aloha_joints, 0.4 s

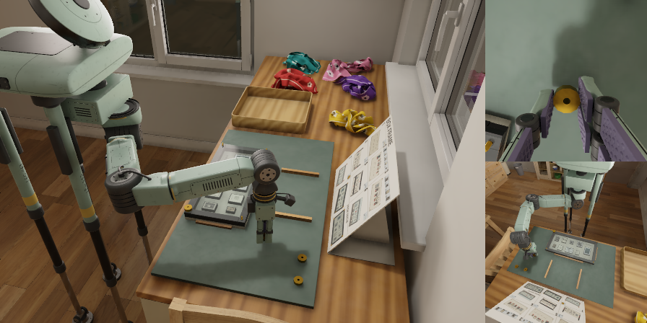R joints 65 97 -83 89 -83 97 7, 748 -189 67, 0 0 -100, 32 -95 0, 23. Torso joints 618. Base. Camera 909 -988 922, -22 78 -59, 97 26 -2
[1.131, 1.686, -1.442, 1.553, -1.456, 1.698, 0.115, 0.19, 0.618, 0.000, 0.000, 0.000]

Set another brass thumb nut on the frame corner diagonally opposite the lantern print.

[1.084, 1.778, -1.383, 1.611, -1.350, 1.741, -0.244, 0.11, 0.619, 0.000, 0.000, 0.000]
